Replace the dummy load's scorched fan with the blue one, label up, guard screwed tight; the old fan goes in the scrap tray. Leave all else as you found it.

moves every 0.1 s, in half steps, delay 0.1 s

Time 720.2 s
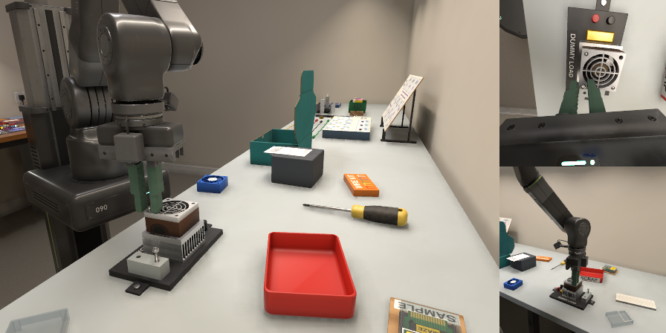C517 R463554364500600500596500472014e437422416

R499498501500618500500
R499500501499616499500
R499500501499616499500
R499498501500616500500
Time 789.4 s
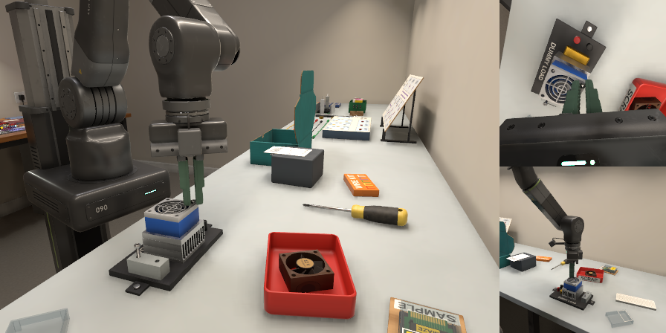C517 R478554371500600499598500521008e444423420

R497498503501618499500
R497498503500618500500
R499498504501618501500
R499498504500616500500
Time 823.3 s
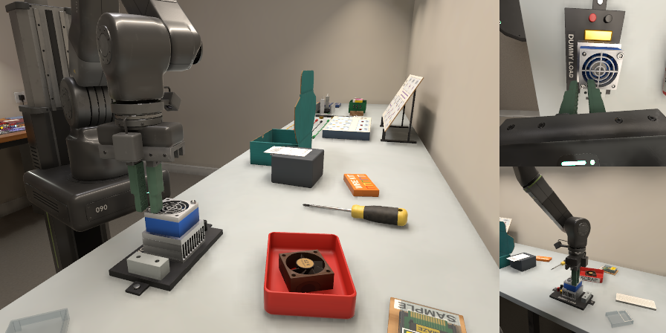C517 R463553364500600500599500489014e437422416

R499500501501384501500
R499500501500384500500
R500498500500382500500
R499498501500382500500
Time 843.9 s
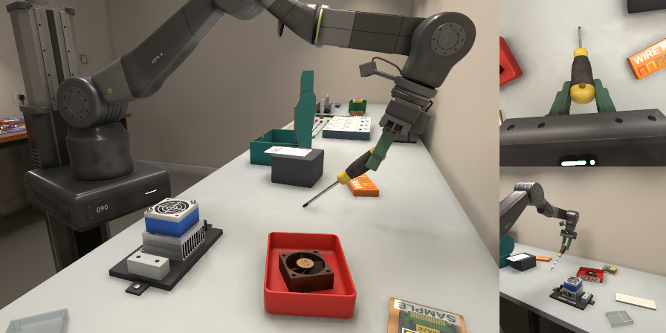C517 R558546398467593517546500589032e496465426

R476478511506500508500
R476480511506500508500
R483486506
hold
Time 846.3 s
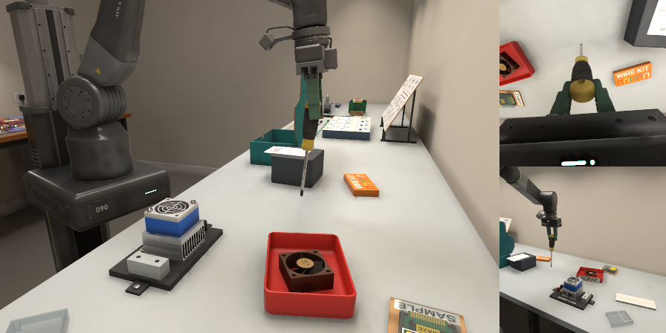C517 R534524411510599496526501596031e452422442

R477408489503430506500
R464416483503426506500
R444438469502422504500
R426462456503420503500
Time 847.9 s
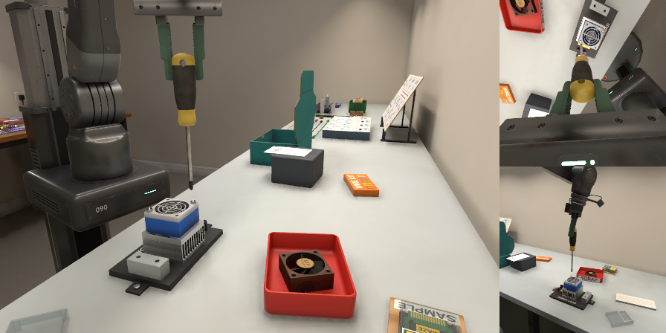C517 R477506373497598519401499488031e426415432

hold
R500498503499500499500
hold
R499500501
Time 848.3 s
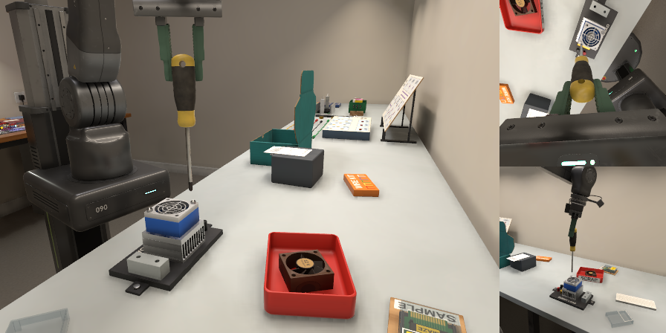C517 R477506374497598518401499487031e426415432

R500506500503502500500
R501512501
R501514501501502499500
R501516501
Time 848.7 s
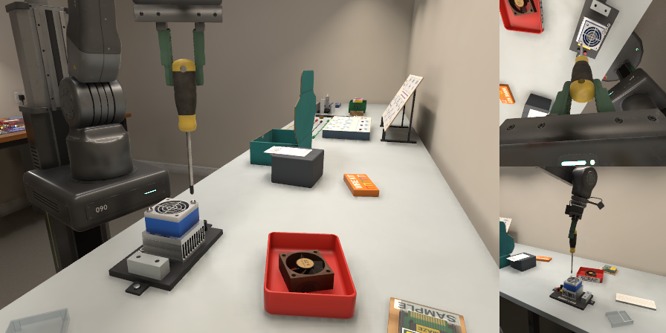C517 R478508373497598519401500488031e427416431

R500516500500502500500
R499514501
R499510501
R501508501499516499500
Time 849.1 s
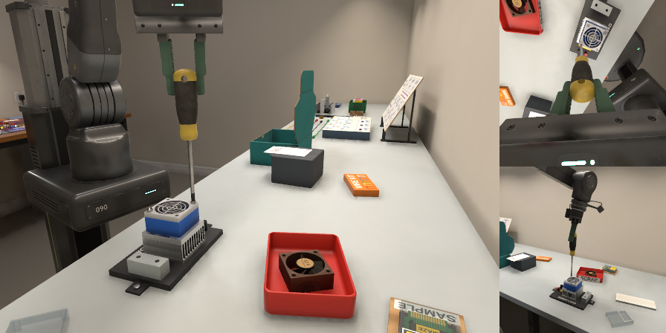C517 R478511373498598520401500490031e428416430

R504508501500546500500
R506508500500572500500
R507508498499588499500
R506508497499594499500
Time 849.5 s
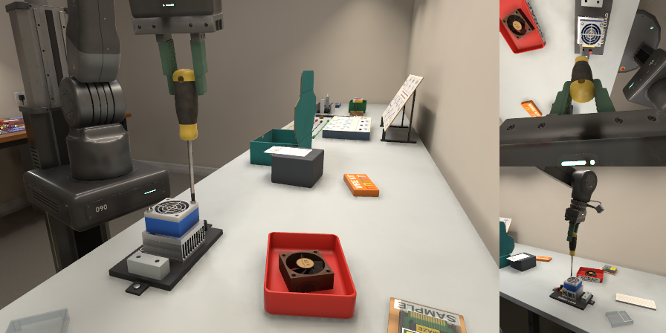C517 R479511373505598519404500529031e427416430

R506508497500594500500
R505508494500594500500
R504508496500594500500
R503508494500594500500
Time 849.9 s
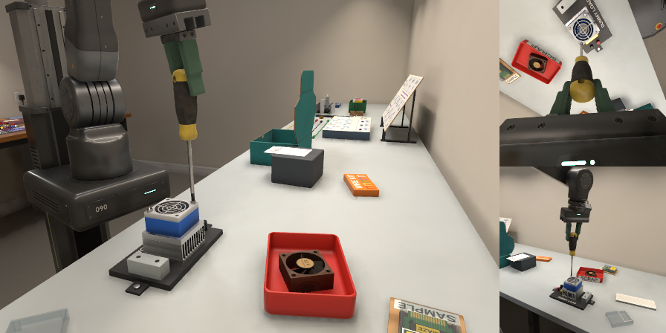C517 R480511372517598511446500584031e422414434

R503508494500594500500
R501508493500594500500
R500506494500594500500
R498506493500590500500
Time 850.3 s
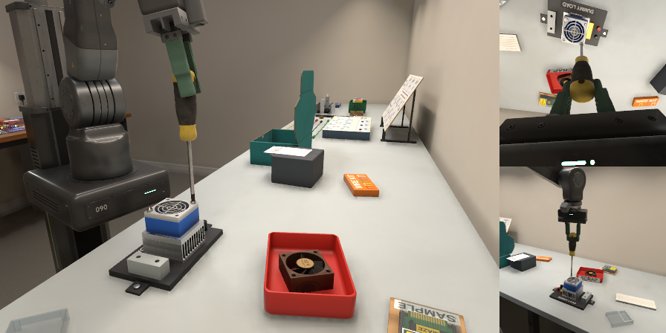C517 R480511371520598499505500600031e419413438

R497506494500582500500
R498506496500560500500
R499506499500528500500
R499506499500508500500
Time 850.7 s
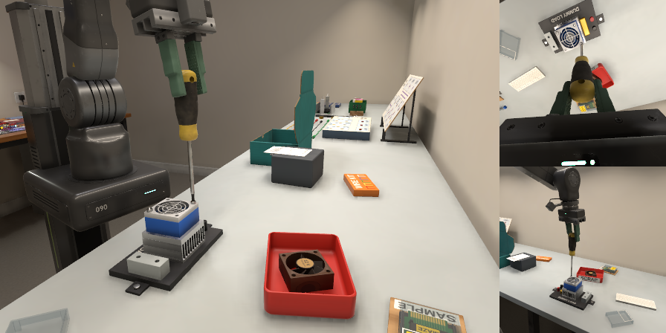C517 R480511370516598488561500579031e417413440

R500506500
hold
R499506499500518500500
R497506497500546500500
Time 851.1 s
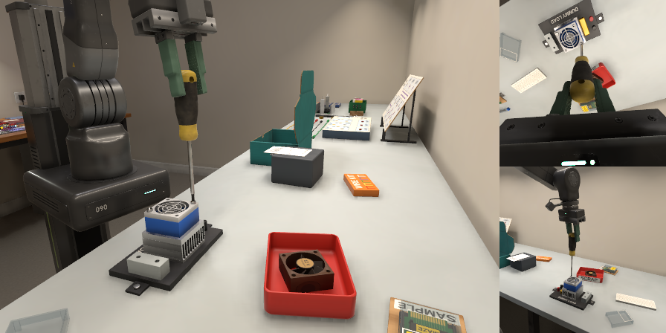C517 R480511370515598488563500577031e417413440

R497506497500568500500
R494506497500582500500
R494506497500584500500
R493506499500578500500
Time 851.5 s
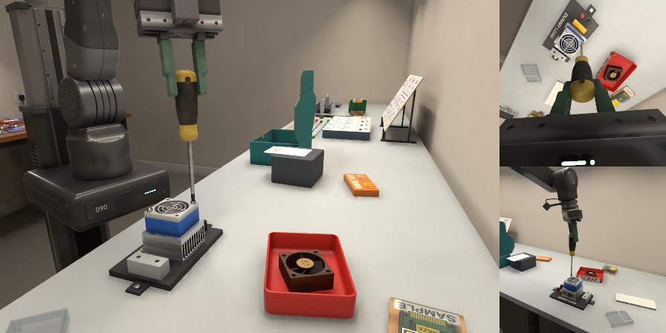C517 R479511369507598482593500536031e418413441

R494506500500560500500
R497506500500530500500
R499506499500510500500
hold
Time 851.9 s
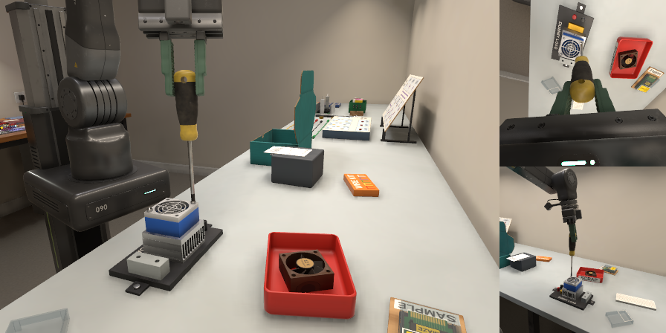C517 R478511369501598480600500505031e420413440

hold
R500498500500496500500
R503490500500484500500
R511478497503460506500
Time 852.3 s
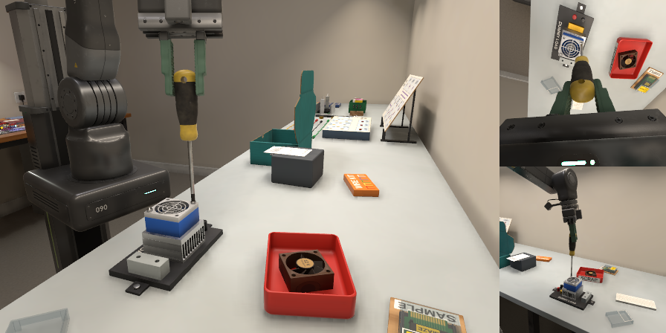C517 R478511369501598481600500507031e420413440

R518472495505434510500
R521478495509414511500
R518486495512402514500
R508494497510396512500
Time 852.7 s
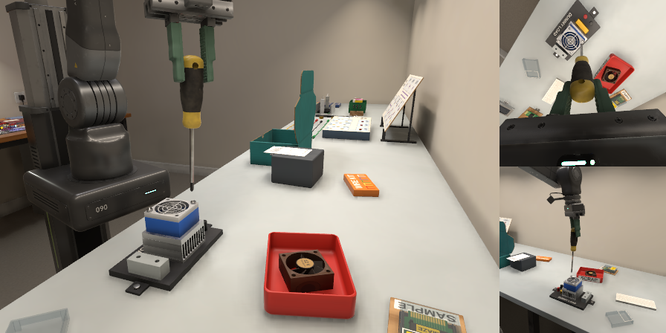C517 R482506368503599487582505558031e421414439

R500502500510394510500
R490502505512394505500
R483500506511396502500
R475498507511396500500
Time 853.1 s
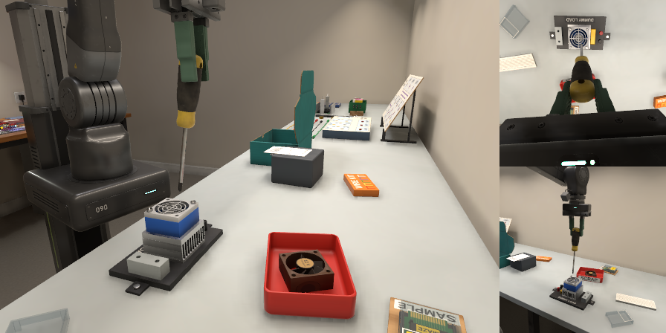C517 R482506368503600498515502599031e424414435

R468498505511394497500
R459498503511394494500
R453496500511394491500
R449496496511396488500
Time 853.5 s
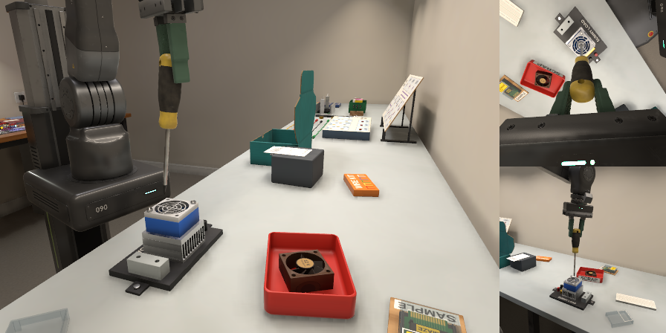C517 R474506369504599510439494579031e423414434

R447496492509400487500
R457496490507422487500
R470498491505448491500
R483498495501472496500
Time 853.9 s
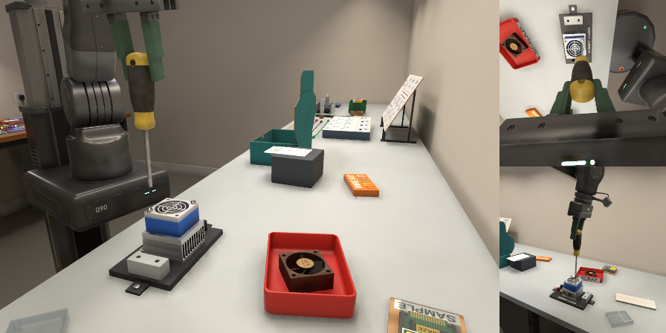C517 R464506367504598519403499526031e421414432

hold
R500500503500498500500
R500500503
hold
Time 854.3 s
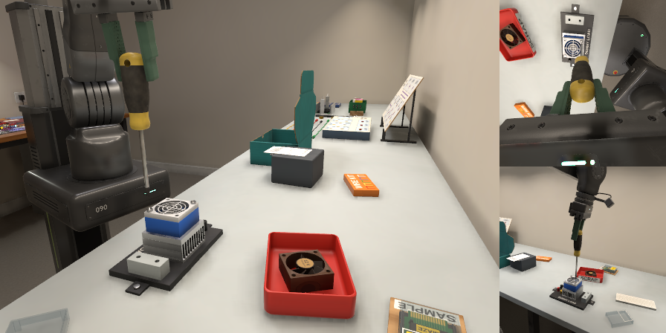C517 R463506366503598519402500518031e421414431

hold
hold
R500500503
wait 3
R500504503
R500510503500502500500
R500514500
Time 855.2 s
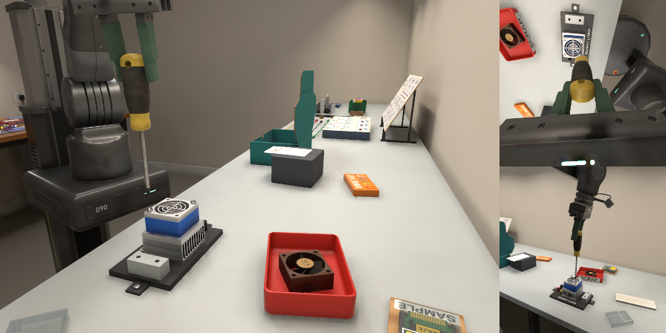C517 R463506366503598520402500518031e421414431

R499516499501502499500
R499518501
R499516501
R500512503
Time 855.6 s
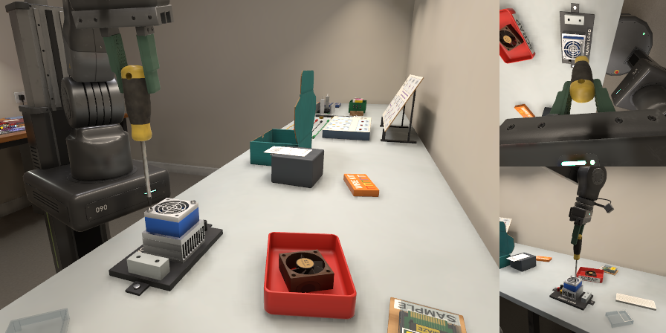C517 R463510366504598520402500519031e422415430

R500508503500506500500
R501508501500532500500
R506508500500562500500
R507508498500580500500
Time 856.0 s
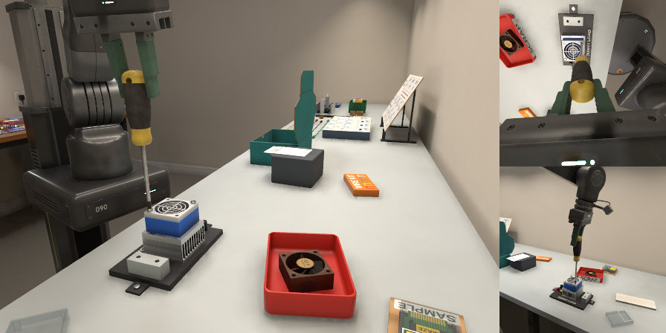C517 R463511366506598519404500529031e421415430

R506508497500590500500
R504508496500594500500
R504508496500594500500
R503508494500594500500
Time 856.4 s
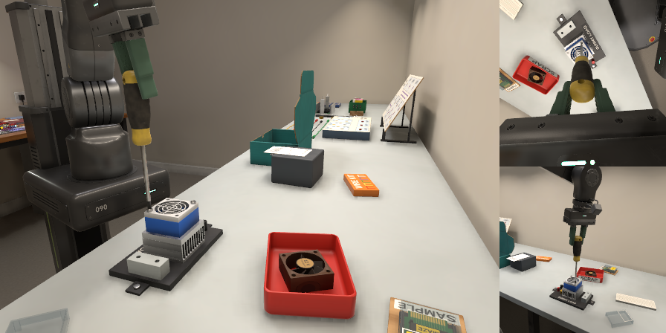C517 R465511365516598511442500581031e418414434

R501506493500594500500
R501506493500594500500
R500506492500594500500
R498506493500594500500
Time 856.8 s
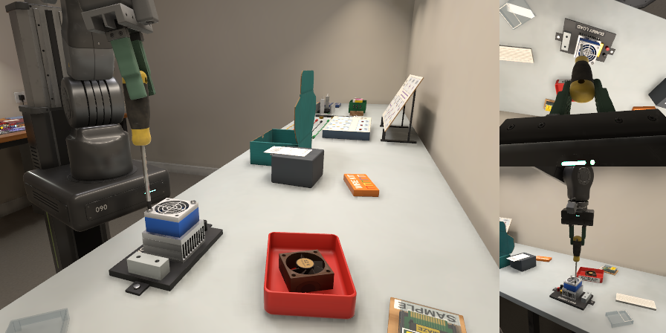C517 R465511364520598498509500600031e415413439

R496506493500594500500
R496506496499588499500
R496506496499574499500
R497506497500544500500
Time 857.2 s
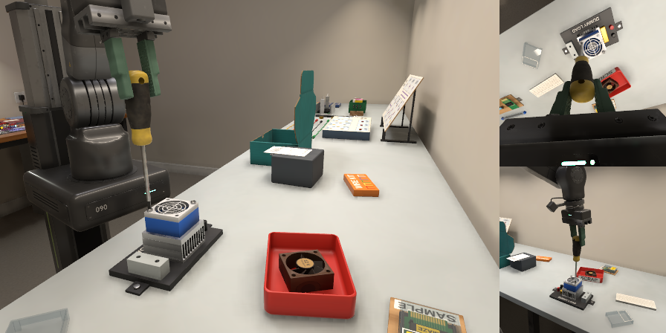C517 R464511363514598486570500572031e413412442

R500506497500518500500
hold
hold
R499506499499526499500
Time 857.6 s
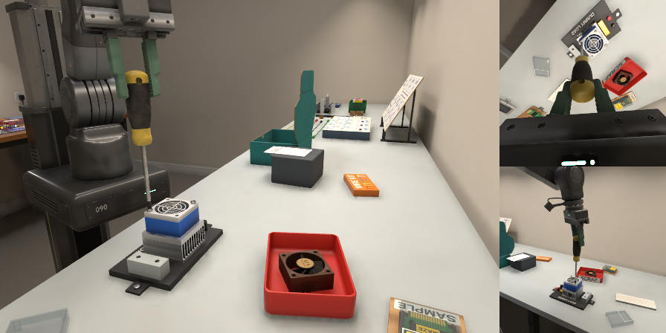C517 R464511362511598483583501556031e414412442

R496506499499552499500
R494506497499566499500
R494506497500572500500
R494506497500570500500
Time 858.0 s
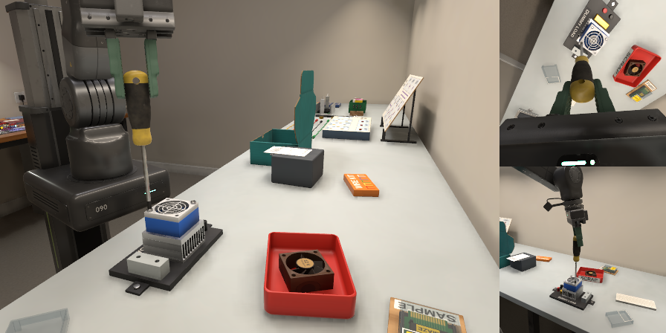C517 R463511362505598481596500528031e414413442

R494506500500562500500
R496506502499540499500
hold
hold
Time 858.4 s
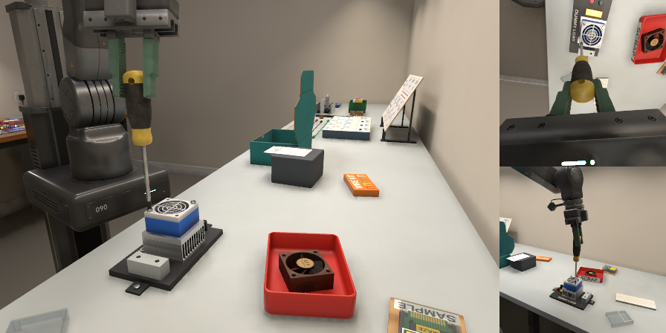C517 R462511362497598480599501488031e416413440

hold
R500500500500500500500
R503492500500492500500
R512474505500482500500
R523458513501474499500
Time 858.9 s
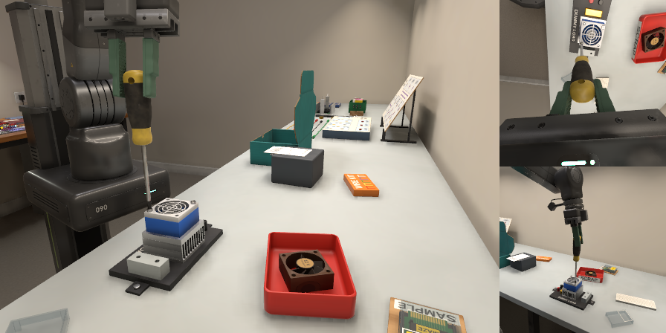C517 R463511362497598480599501490031e416413441

R546456530503470500500
R568466544503468503500
R588482558504464504500
R600494566504462501500
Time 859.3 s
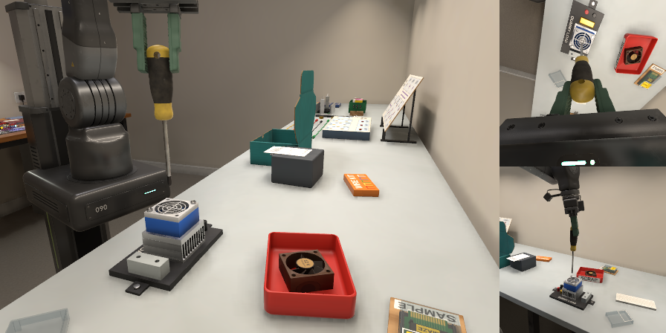C517 R472502368501598481599501512031e414412443

R606498571504462501500
R606500574504462501500
R606500574504462498500
R603500574504462498500
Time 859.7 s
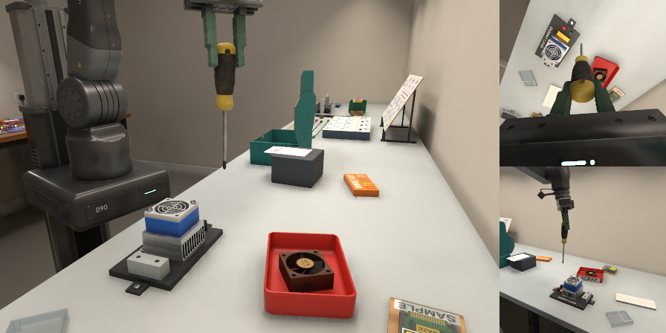C517 R495502383504599485592503540031e422413442

R600502574503460500500
R597508572501462499500
R586526564501462499500
R571548553501464499500
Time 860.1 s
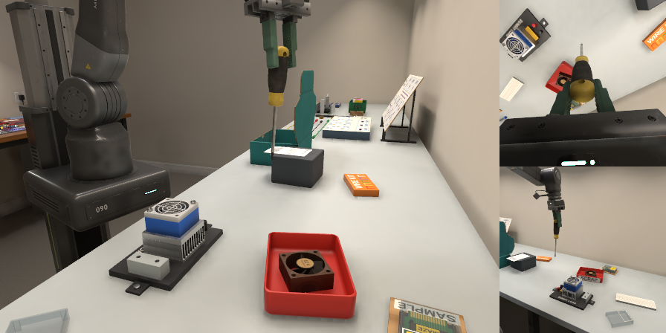C517 R518503399507599488576502565031e433416443

R554572542503466497500
R538588533503466497500
R525588523501472499500
R518576516501478499500
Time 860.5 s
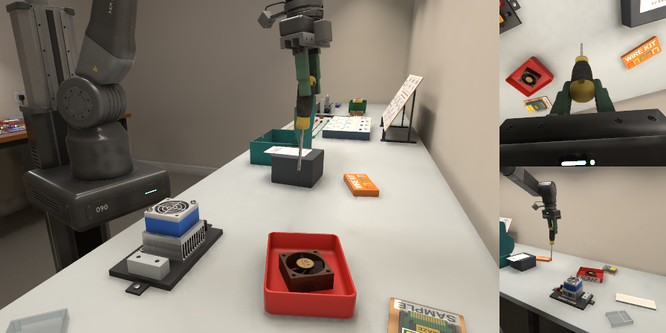C517 R531517409511599492556501583031e446420443

R510554510500486500500
R502536504
R499522501
R497510500
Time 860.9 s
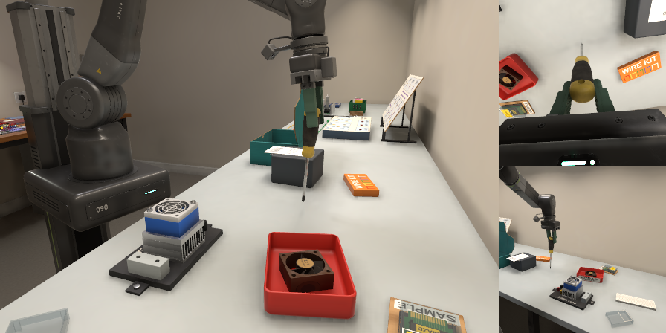C517 R534531412512599493546501589031e453423443

R497504500
hold
hold
hold
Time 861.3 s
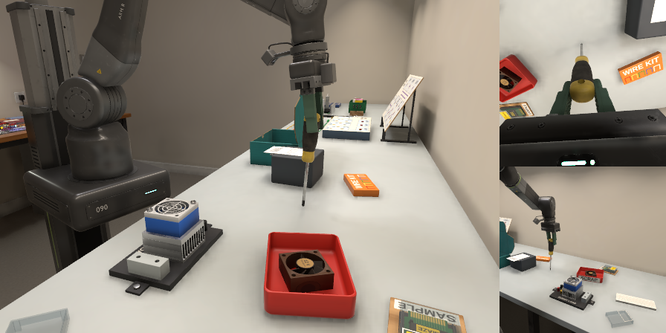C517 R534532412512599493547500589031e454423442

hold
hold
R496496499
hold
R496498499
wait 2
R518502489508500512508
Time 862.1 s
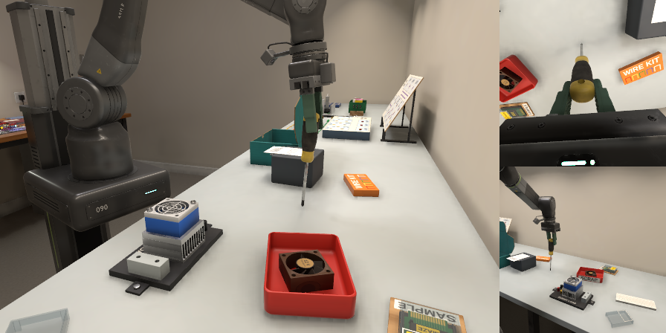C517 R534532411512599493547500588031e454423442

R539508479515500528500
R550514473520500535500
R549516474518500533500
R543520474518500533508
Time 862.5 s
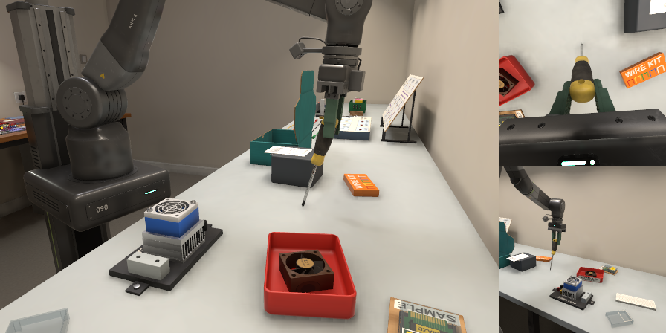C517 R541534408495600503547500588031e468432437

R540524477517500535500
R540528477517498535500
R538530480517500529500
R529524483
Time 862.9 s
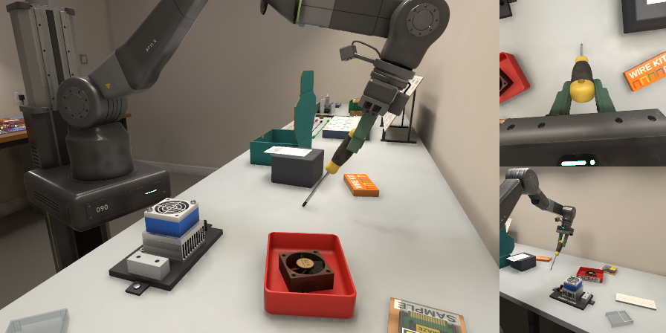C517 R552541402466592517546500589032e489454429

R521518487499500499500
R515514490495500490508
R517518491494500489500
R518520489495500490500
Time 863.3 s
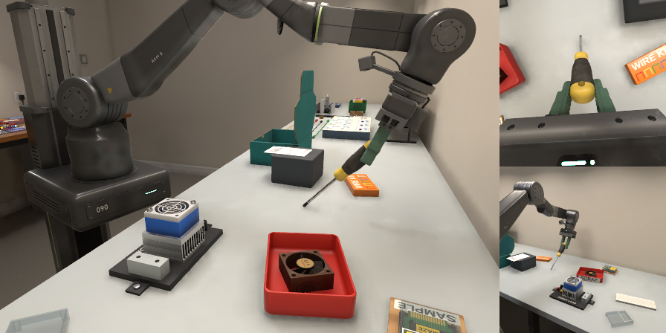C517 R557545399466592518546500589032e496464426

R517520491495500490500
R515518490495500490500
R514518491495500490500
R514520491495500490500
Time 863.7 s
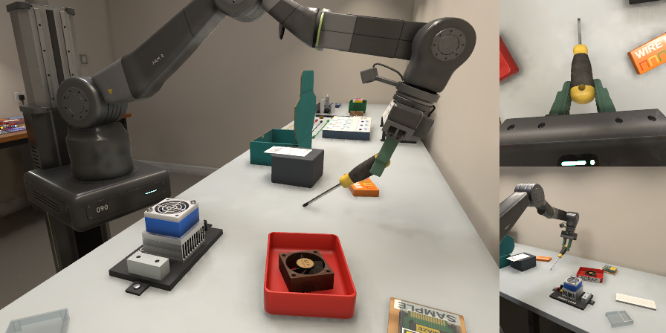C517 R561550397472595515546500589032e497466426

R512522492495500490500
R512522492495500490500
R510522493495500490500
R510522493494500489500
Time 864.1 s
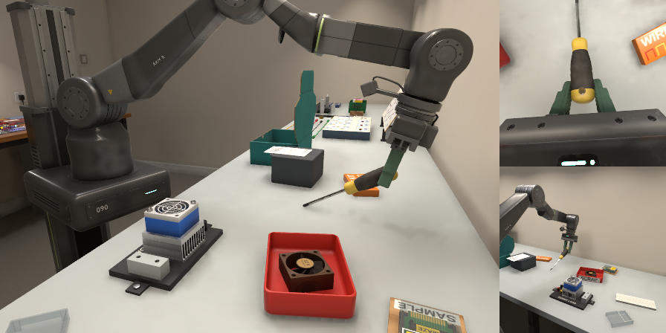C517 R564555395477597512546500589032e498467426

R510522493494500489500
R508522494495500490500
R508524494495500490500
R507524496495500490500
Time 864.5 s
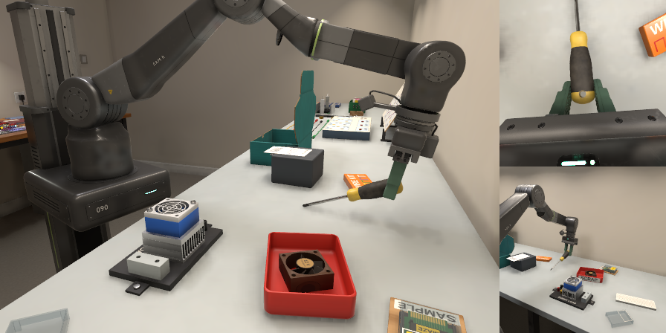C517 R567561394485599508546500589032e498467426

R507524496495500490500
R506524497494500492500
R506524497494500492500
R503524497495500490500
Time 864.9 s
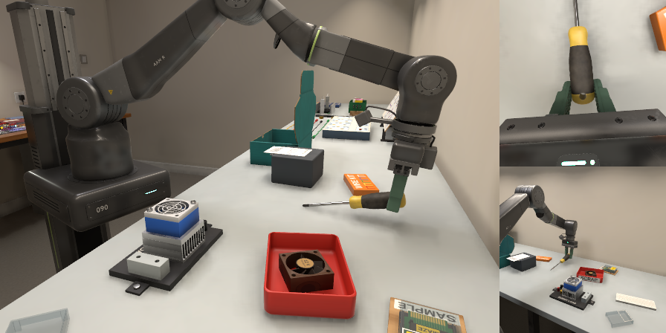C517 R569567393491600504546501589032e498468426

R503524497495500490500
R503522497495500490500
R501520499495500490500
R499512499
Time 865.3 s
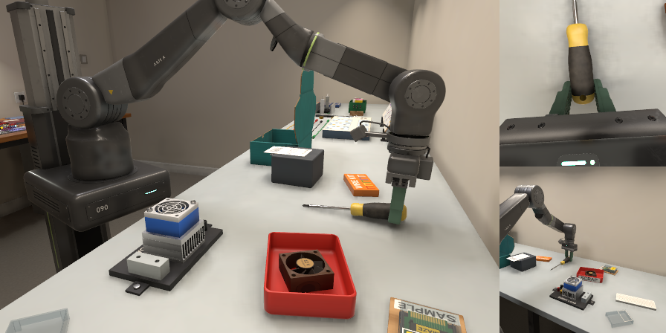C517 R570572392498600501546500589032e498468427

R499504499
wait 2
R497500500
hold
R497500500500500500510
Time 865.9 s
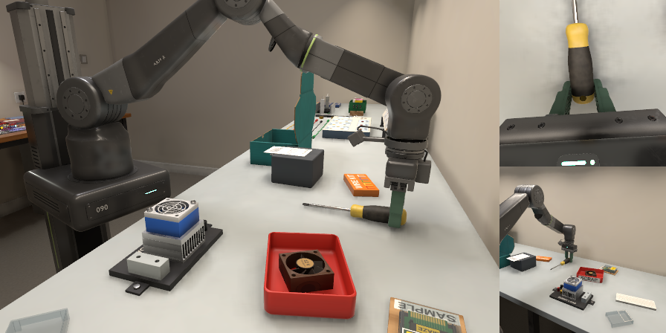C517 R570574392500600500546500589032e498468427

R497500500500500500505
hold
hold
hold
hold
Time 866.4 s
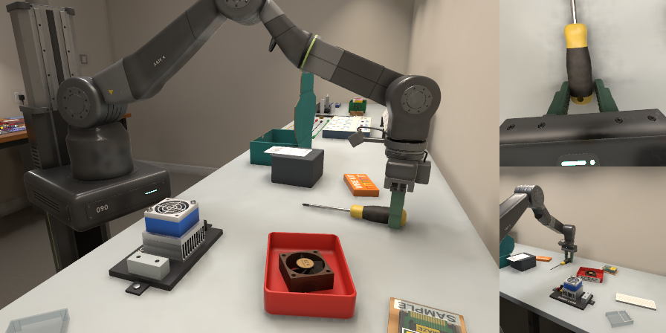C517 R570574392500600500546500589037e498468427

hold
hold
R499490499
R499480499500500500523
R497462500
